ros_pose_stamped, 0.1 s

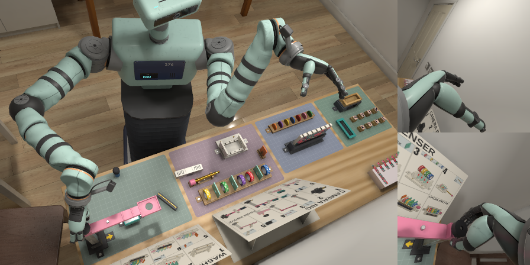R 655 -257 256, 0 -3 -100, 96 -28 1, 40, tips 13 13 104, 18 67 105, 3 65 106. L 492 348 659, 99 -6 -12, -7 -100 -3, 81, tips 13 10 103, 18 -89 104, 3 -89 105. Base. Camera 854 -74 1172, -46 19 -87, 13 98 14
right_pose: {position: {x: 0.6546, y: -0.2572, z: 0.2557}, orientation: {x: 0.800, y: 0.599, z: -0.008, w: 0.010}}
right_gripper: {position: 0.0400}
right_thumb: {thumb_x: 0.0132, thumb_y: 0.0133, thumb_z: 0.1044}
right_index: {index_x: 0.0180, index_y: 0.0666, index_z: 0.1055}
right_middle: {middle_x: 0.0027, middle_y: 0.0650, middle_z: 0.1057}
left_pose: {position: {x: 0.4918, y: 0.3478, z: 0.6594}, orientation: {x: 0.749, y: -0.036, z: 0.662, w: 0.009}}
left_gripper: {position: 0.0806}
left_thumb: {thumb_x: 0.0127, thumb_y: 0.0103, thumb_z: 0.1033}
left_index: {index_x: 0.0178, index_y: -0.0890, index_z: 0.1043}
left_middle: {middle_x: 0.0034, middle_y: -0.0895, middle_z: 0.1053}
base: {forward: 0.0000, left: 0.0000, turn_left: 0.000}

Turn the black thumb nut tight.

right_pose: {position: {x: 0.6548, y: -0.2574, z: 0.2558}, orientation: {x: 0.655, y: 0.756, z: -0.005, w: 0.005}}
right_gripper: {position: 0.0405}
right_thumb: {thumb_x: 0.0134, thumb_y: 0.0127, thumb_z: 0.1045}
right_index: {index_x: 0.0180, index_y: 0.0650, index_z: 0.1055}
right_middle: {middle_x: 0.0027, middle_y: 0.0661, middle_z: 0.1057}
left_pose: {position: {x: 0.4916, y: 0.3479, z: 0.6595}, orientation: {x: 0.749, y: -0.036, z: 0.662, w: 0.009}}
base: {forward: -0.0001, left: 0.0000, turn_left: -0.001}
